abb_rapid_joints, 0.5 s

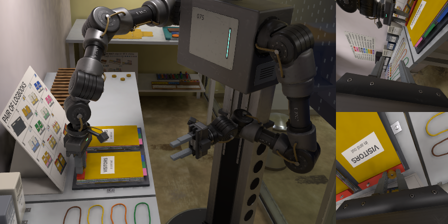R joints 92 -6 -133 59 -52 22 -153, 608 -59 902, 0 -1 -100, 71 71 0, 23. L joints -12 17 -71 128 69 -7 -109, 366 113 969, 99 -6 -10, -10 1 -100, 40. Torso joints 826. Base. Camera 1024 861 1616, -57 -68 -46, -78 62 5
T_ROB_R: MoveAbsJ [92.0,-6.3,-133.3,58.9,-52.1,22.5,-152.7], vmax, fine, tool0;
T_ROB_R: g_MoveTo 23.2;
T_ROB_L: MoveAbsJ [-11.8,17.3,-70.6,127.8,69.1,-7.0,-108.7], vmax, fine, tool0;
T_ROB_L: g_MoveTo 39.9;
Set_torso [826.2];
Set_base [0.0,0.0,0.0];

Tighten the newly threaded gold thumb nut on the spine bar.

T_ROB_R: MoveAbsJ [90.4,-5.5,-129.1,57.1,-56.2,20.3,-139.1], vmax, fine, tool0;
T_ROB_R: g_MoveTo 12.3;
Set_base [0.1,0.0,0.0];
